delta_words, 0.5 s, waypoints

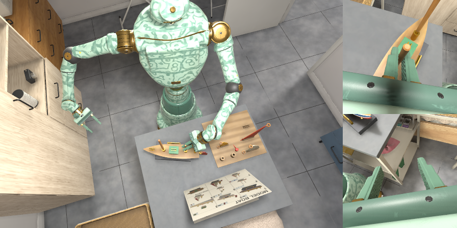R -570 1221 413, 60 62 -52, -65 0 -76, 62. L -8 1199 266, -74 63 -24, -31 0 95, 8. Base. Camera 1414, -7 93 37, 100 7 0

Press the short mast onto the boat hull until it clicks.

R near 2 tipaway 0 L right 1 down 1 tipright 1 close 8 B500500500
